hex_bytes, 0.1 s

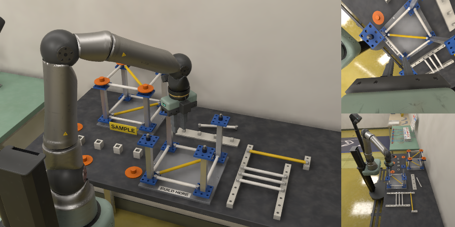R 12 775 1129, -1 100 0, 83 1 56, 24. Base. Camera 1032, -1 54 84, 100 2 0

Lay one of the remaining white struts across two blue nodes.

7388CD8438047FA774C7B800800800
